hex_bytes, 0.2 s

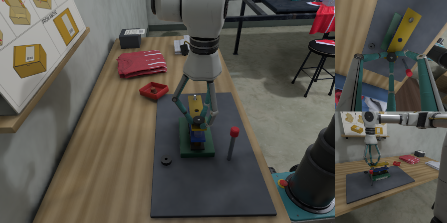R 67 404 440, 0 100 0, 100 0 -7, 24, tips 0 -18 199, 18 9 199, -15 10 199. Camera 542, -2 64 77, 100 4 0

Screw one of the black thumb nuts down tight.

8097F7802801805D95F2A800800800800800800800800800
